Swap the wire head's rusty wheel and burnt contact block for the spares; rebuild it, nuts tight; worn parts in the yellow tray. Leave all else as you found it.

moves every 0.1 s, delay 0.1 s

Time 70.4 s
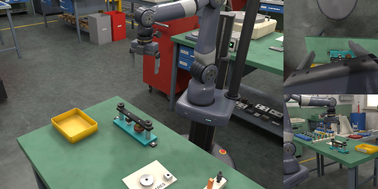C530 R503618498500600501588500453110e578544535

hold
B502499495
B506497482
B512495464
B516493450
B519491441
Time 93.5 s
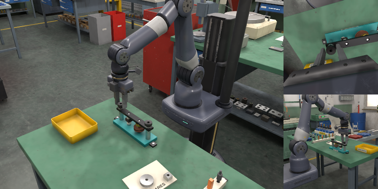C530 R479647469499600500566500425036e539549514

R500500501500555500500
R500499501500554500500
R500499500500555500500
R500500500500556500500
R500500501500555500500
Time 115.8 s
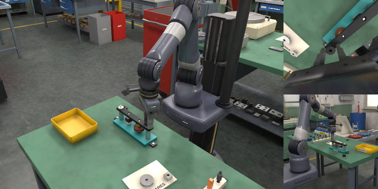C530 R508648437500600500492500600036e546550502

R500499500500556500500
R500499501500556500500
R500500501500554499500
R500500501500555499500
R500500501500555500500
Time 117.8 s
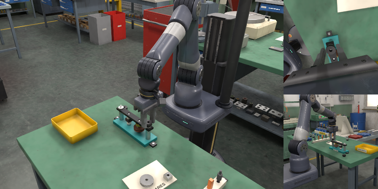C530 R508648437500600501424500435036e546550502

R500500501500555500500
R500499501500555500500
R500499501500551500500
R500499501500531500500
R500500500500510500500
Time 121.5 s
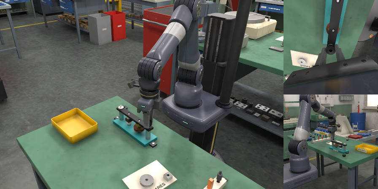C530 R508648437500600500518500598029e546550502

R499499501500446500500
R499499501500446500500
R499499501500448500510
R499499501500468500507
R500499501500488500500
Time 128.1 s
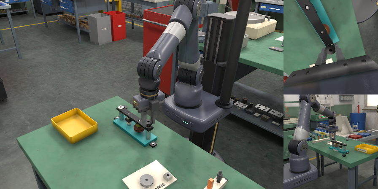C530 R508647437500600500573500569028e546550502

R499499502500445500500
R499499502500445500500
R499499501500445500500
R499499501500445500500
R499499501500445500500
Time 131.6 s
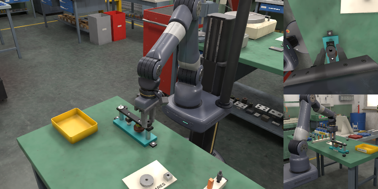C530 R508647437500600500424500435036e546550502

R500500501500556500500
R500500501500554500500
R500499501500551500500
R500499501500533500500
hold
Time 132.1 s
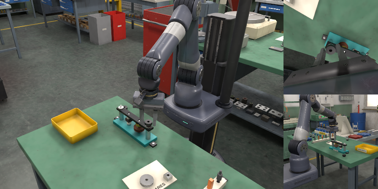C530 R508647437500600501404500528036e546550502

hold
R500500501500500500464
hold
hold
hold
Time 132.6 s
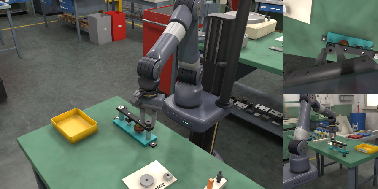C530 R508647437500600501405500532029e546550502

hold
hold
R500499501499476500500
R500499501499453500500
R500499501500446500500
R500499501500445500500
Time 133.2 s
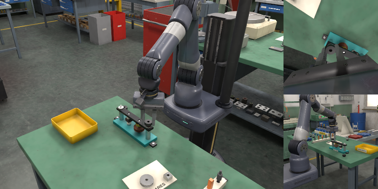C530 R508647437500600500401500487028e546550502

R500499501499445500500
R500499501500445500500
R500499501500445500500
R500499501499445500500
R500499501500444500500
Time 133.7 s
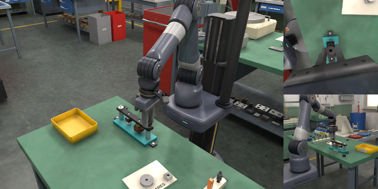C530 R508647437500600500451500413028e546550502

R500499501500444500500
R500499501499445500500
R500499501499444500500
R500499501499444500500
R500499502500444500500
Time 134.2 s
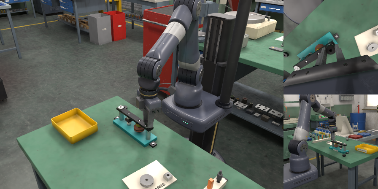C530 R508647437500600500560500420028e546550502

R500499502500444500500
R500499502500445500500
R500499502500445500500
R500499502500444500500
R500499502500445500500
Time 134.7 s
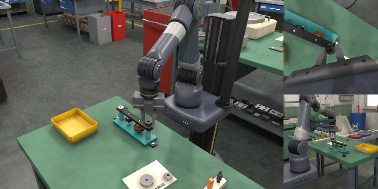C530 R508647436500600500600500502028e546550502

R500499502500444500500
R500499502500445500500
R499499502500444500500
R499499502500445500500
R499499502500445500500
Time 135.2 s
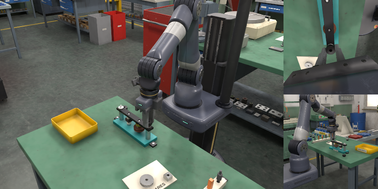C530 R508647437500600500548500588028e546550503

R499499501500444500500
R499499501500445500500
R499499501500444500500
R499499501500449500510
R499499501500468500508
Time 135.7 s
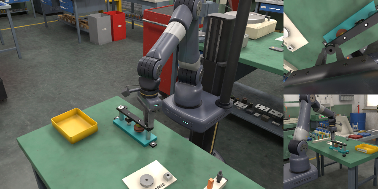C530 R508647437500600500440500580028e546550503

R499499501500488500500
R500500501
R500500501500504500500
R500500501500522500500
R500499501500541500500
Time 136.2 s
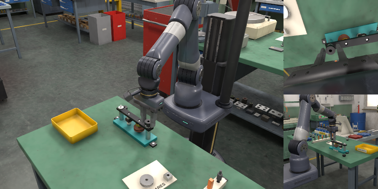C530 R508647437500600500431500572036e546550503

R500499501500550500500
R500499501500552500500
R500500501500550500500
R501500501500551500500
R500499500500551500500
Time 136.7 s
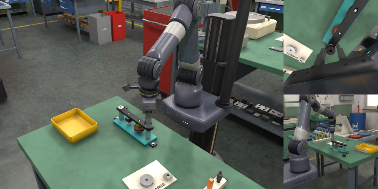C530 R508647437500600500507500600036e546550503

R500499500500552500500
R500500501500552500500
R500500501500551500500
R500499501500551500500
R500499501500552500500
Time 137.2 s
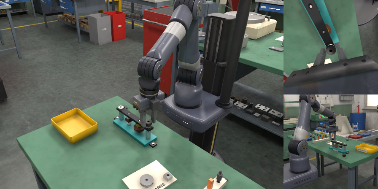C530 R508647437499600500586500550036e546550503

R500499501500551500500
R500500501500551499500
R500500501499550500500
R500499501500551500500
R500499501500552500500
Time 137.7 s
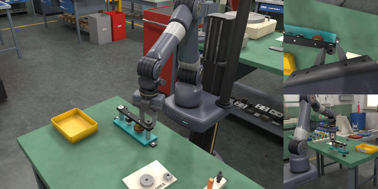C530 R508647437499600500585501448036e546550503

R500500500500551500500
R500500501500551500500
R500499501500552500500
R500499501500550500500
R500499501499551500500
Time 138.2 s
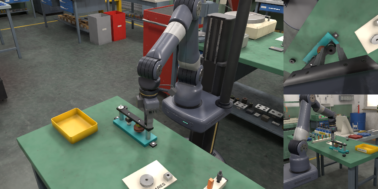C530 R508647437500600501514501401036e546550502

R500500501499551500500
R500500501500551500500
R500500500500552500500
R500499500500551500500
R500499501500551500500
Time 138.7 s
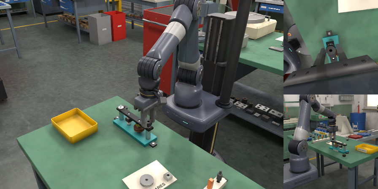C530 R508647437500600500426500432036e546550503

R500499501500547500500
R500499501500530500500
hold
R500500501
R500500501500500500464
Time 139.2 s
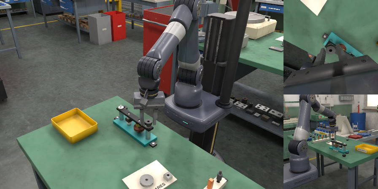C530 R508647437500600501400500492036e546550503

hold
hold
hold
hold
hold
R500499501499478500500
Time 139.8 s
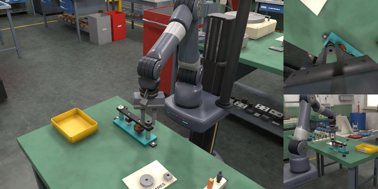C530 R508647437500600501400500492028e546550502

R500499501499456500500
R500498501500449500500
R500498501500449500500
R500498501500448500500
R500497501500448500500
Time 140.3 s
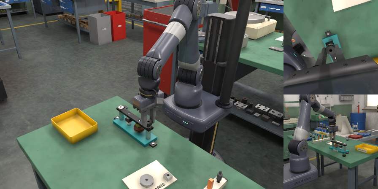C530 R508647437500600500437500423028e546550503

R500497501500448500500
R500497501500448500500
R500497501500449500500
R500497501500449500500
R500497501500448500500
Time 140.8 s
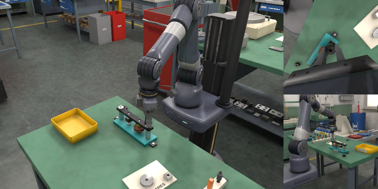C530 R508647437500600500519500402028e546550503

R500497501500449500500
R500497502500449500500
R500497502500449500500
R500497502500449500500
R500497502500448500500
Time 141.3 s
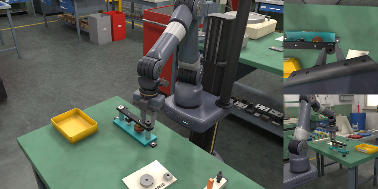C530 R508647437500600500596500471028e546550503

R500497502500450500500
R500497502500449500500
R500497502500449500500
R500497502500448500500
R500497502500449500500
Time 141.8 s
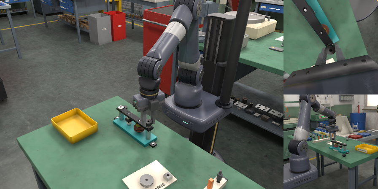C530 R508647437500600500578500563028e546550503

R499497502500450500500
R499497502500449500500
R499497501500449500500
R499497501500448500500
R499497501500449500500
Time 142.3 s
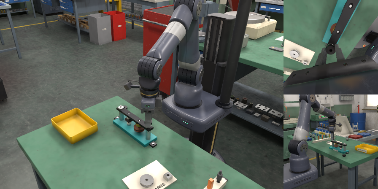C530 R508647437500600500492500600028e546550503

R499497501500450500500
R500499501500453500500
R500499501500470500500
R500499501500489500500
hold
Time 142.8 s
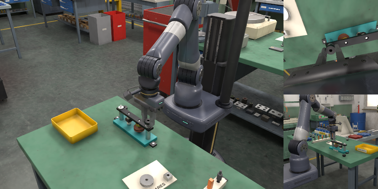C530 R508646437500600501427499568028e546550503

hold
R501495501499502500500
R503490501499505500500
R514490502500514500500
R525493501500525500500
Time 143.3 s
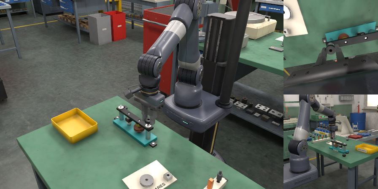C530 R508644437500600500428500569028e547550504

R531499501500535500500
R531504501500541499500
R528510501500543499500
R524515501500544500500
R519520501500543500500
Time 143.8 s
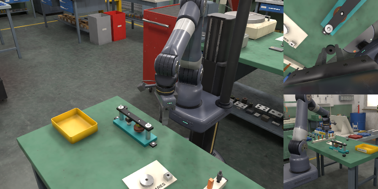C530 R523645437500600500485500599028e552548507

R515524501500544499500
R511530500500544499500
R507533500500540500500
R504530501500529500500
R501524501500518500500
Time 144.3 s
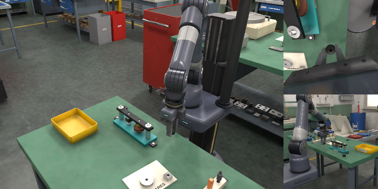C530 R531662437500600500566500576028e552550500

R500516501
R500508501499502500500
R500503501
R500501501500500500500
hold
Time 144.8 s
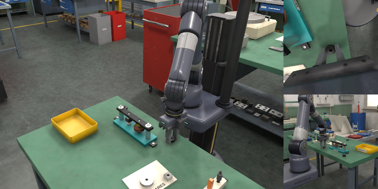C530 R532668437500600500574500567028e551552497

hold
R500500501500500500512
hold
hold
hold
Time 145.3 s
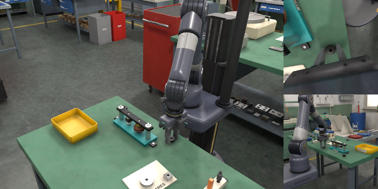C530 R532668437500600500574500567040e551552496

R499496500
R500490501
R499480501500500500496
R498469502
R493461504
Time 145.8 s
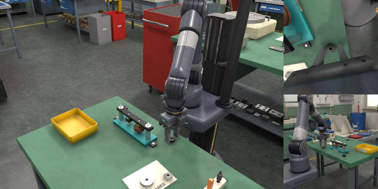C530 R531662437500600500574500567036e553550501

R486457507
R476460510
R467466514
R461475517
R458484519
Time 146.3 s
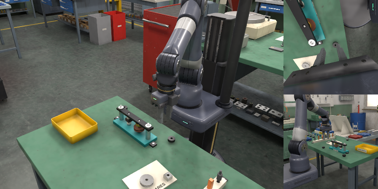C530 R519642442500600500574500567036e552547512

R456491519
R456496519
R460501517
R470504513
R482507508
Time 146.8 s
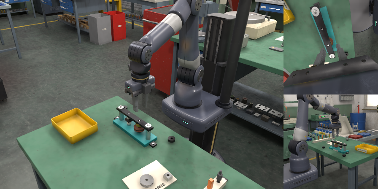C530 R498638451500600500574500567036e547547512

R493508504
R499507501
hold
hold
hold
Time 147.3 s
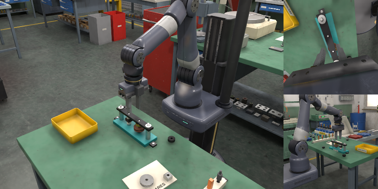C530 R493642453500600501574500567036e544548511

R500506501
R500514500499499500500
R500519500
R500520500500500500500
R500515501
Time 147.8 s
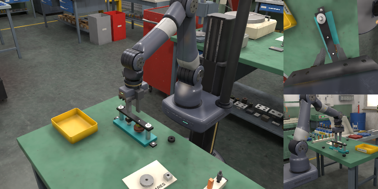C530 R493648453500600500573500568036e542549508

R500508501
R500502501
hold
hold
R500500500500500500464
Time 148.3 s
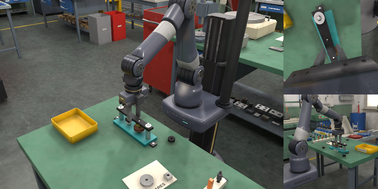C530 R493652453500600500573500568036e541550507

hold
hold
hold
hold
hold
R500494501
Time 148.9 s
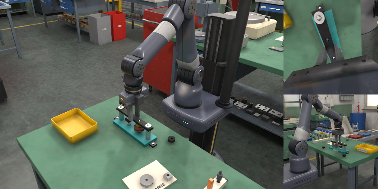C530 R493652452500600500573500568026e541550507

R500489501
R500485501
R500483501
R501483502
R505485504
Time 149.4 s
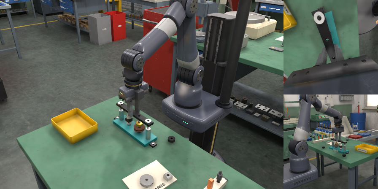C530 R493645453500600500573500568026e544549510

R514490513
R524498523
R528512527
R527527526
R521540520
